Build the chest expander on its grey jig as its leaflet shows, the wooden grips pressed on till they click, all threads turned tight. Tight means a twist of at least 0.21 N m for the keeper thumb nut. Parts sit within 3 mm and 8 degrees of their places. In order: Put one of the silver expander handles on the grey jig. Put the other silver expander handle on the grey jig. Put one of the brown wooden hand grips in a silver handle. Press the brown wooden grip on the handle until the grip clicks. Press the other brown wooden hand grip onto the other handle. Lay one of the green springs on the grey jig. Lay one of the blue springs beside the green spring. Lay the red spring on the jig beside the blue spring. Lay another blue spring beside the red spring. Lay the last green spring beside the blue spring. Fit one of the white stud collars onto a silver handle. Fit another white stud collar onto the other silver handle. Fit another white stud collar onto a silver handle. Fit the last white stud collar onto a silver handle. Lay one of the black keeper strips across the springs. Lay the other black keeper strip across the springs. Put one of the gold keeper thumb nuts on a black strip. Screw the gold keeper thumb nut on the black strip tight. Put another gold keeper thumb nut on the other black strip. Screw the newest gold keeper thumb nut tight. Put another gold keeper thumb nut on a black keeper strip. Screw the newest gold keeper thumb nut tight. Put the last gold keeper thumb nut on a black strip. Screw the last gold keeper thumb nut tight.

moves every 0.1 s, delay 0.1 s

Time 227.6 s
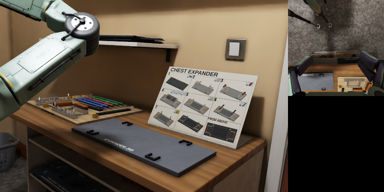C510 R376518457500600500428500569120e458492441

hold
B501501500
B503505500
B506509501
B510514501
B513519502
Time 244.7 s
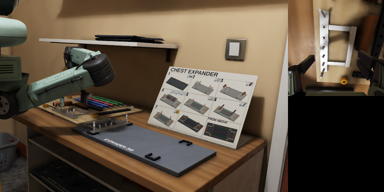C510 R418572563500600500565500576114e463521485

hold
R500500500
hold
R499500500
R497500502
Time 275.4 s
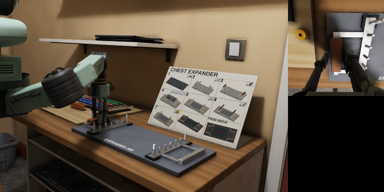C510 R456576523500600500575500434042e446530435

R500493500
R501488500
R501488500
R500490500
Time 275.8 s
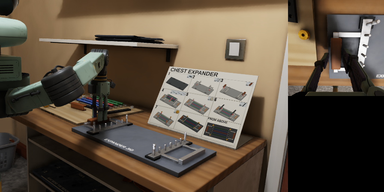C510 R456572523500600500575500434042e446529435

hold
hold
R500500500500500500472
hold
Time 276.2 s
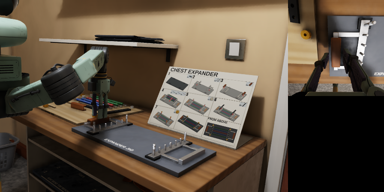C510 R456570523500600500575500434041e445527435

hold
hold
hold
hold
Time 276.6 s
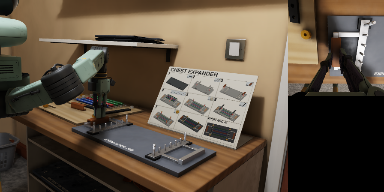C510 R456570523500600500575500434015e445527435

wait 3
R500501500
R500502500
R500506500
R500509500
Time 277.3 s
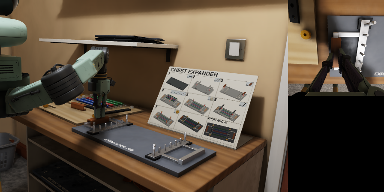C510 R456571523500600500575500434014e445528435

R500512500
R500517500
R500518500
R500517500
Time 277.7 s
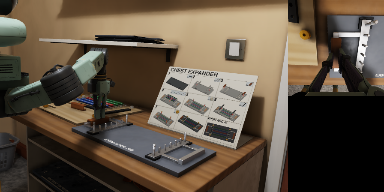C510 R456572523501600500575500434014e446528435

R500509500
R500501500
R500497500
R500495500501500500528
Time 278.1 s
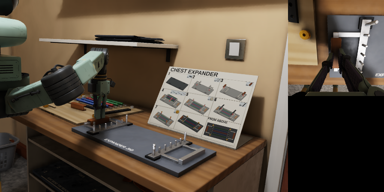C510 R456572523500600500575500434014e446528435

R500495499
R500498500500500500500
hold
R500500500
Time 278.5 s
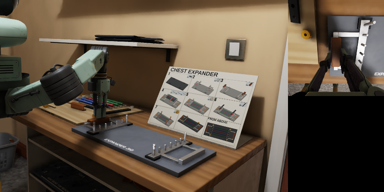C510 R456570523500600500575500434031e445527435

hold
hold
hold
R500501500
hold
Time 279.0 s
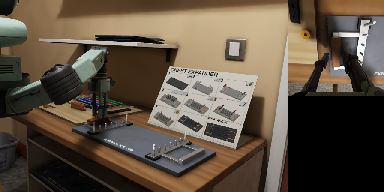C510 R456570523500600500575500434042e445527435

R500502500
R500507500
R500512500
R500513500
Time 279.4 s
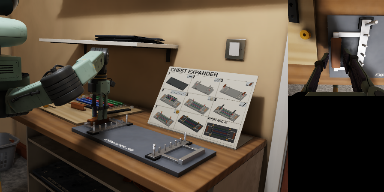C510 R456572523500600500575500434042e445528435

R500510500
R500506500
hold
hold
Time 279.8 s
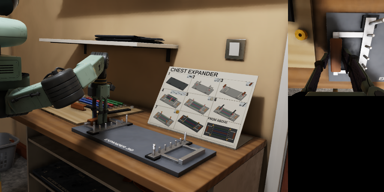C510 R456576523500600500575500434042e446530435

R500500500500500500477
hold
hold
hold
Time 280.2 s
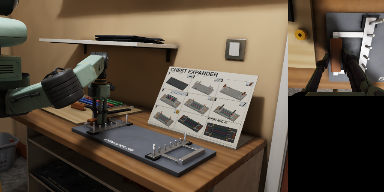C510 R456576523500600500575500434031e446530435

hold
hold
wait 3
R500499500
R500497500
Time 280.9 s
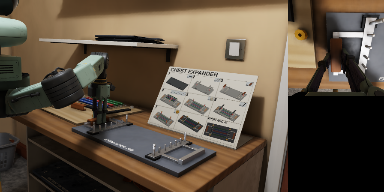C510 R456576523500600500575500434029e446530435

R500495500
R500497500
hold
hold
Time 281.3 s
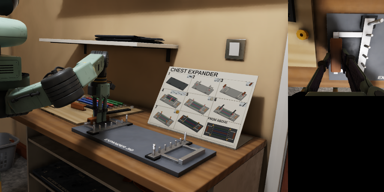C510 R456574523500600500575500434029e446529435

R500492500
R500487500
R500494500
R500503500
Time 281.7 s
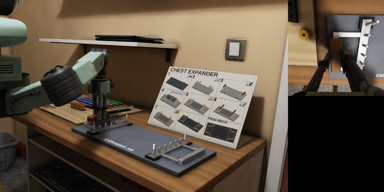C510 R456571523500600500575500434029e445528435

R501505500
R501503499
R499502500
R498502501
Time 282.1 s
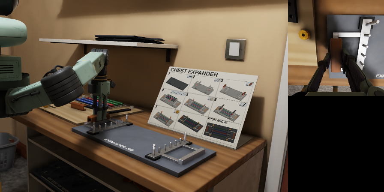C510 R456572523500600500575500434029e445529435

R499504501
R500505500
R500505499
R500506500500500500512
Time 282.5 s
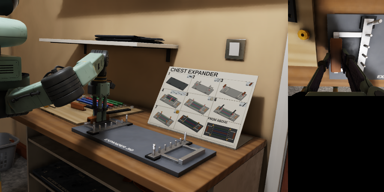C510 R456574523500600500575500434029e446529435

R501505500
hold
hold
hold
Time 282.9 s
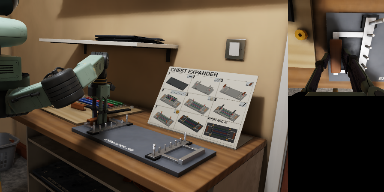C510 R456576523500600500575500434041e446530435

hold
R500498500
R500493500
R500488500
R500488500
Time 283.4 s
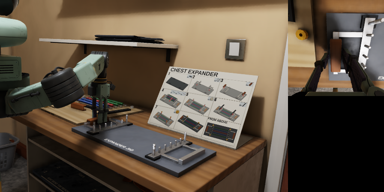C510 R456574523500600500575500434042e446529435

R499490500
R500495500
R500498500
hold
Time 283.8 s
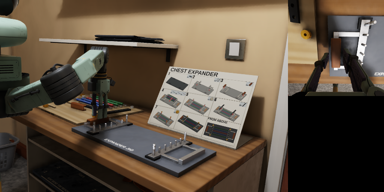C510 R456570523500600500575500434042e445527435

R500500500500500500472
hold
hold
hold
hold
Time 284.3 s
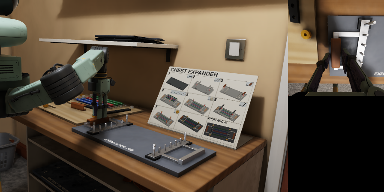C510 R456570523500600500575500434031e445527435

hold
hold
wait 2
R500501500
R500502500
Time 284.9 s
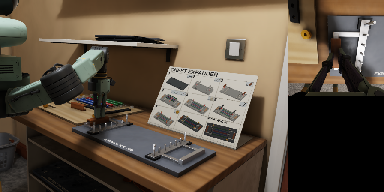C510 R456570523500600500575500434014e445527435

R500506500
R500510500
R500514500
R500520500
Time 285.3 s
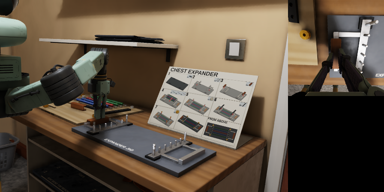C510 R456572523500600500575500434014e445528435

R500522500
R500521500
R502502501
hold
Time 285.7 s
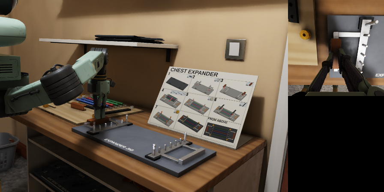C510 R456572523500600500575500434014e446528435

hold
hold
hold
R498499499500500500505
R497496499500500500528
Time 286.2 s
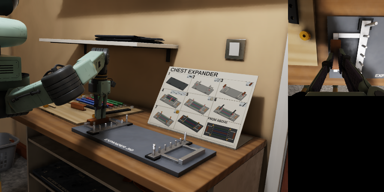C510 R457572524500600500575500434014e446528436

R498496499
hold
R500499500
hold
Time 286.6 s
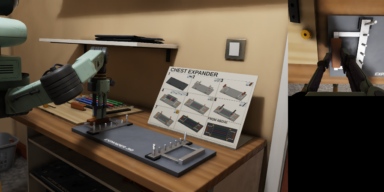C510 R456570523500600500575500434036e445527435

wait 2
R500501500
hold
R500501500
R500502500
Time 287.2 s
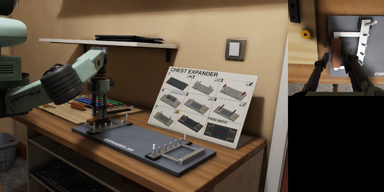C510 R456570523500600500575500434042e445527435

R500508500
R500512500
R500512500
R500510500
